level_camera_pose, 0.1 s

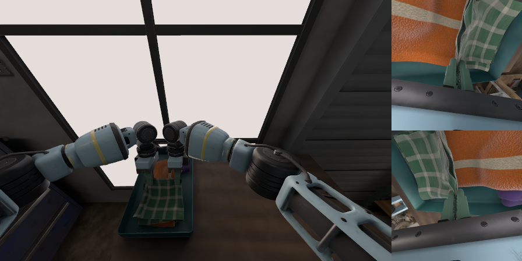R -74 484 293, -1 94 -35, -1 35 94, 4. L -181 484 289, 0 94 -35, 0 -35 -94, 4. Base. Head 0 38. Camera 553, 0 61 79, 100 0 0
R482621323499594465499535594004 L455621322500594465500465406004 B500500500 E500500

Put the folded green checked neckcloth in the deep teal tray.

R481625326499594466499534594016 L455624325500594465500465406015
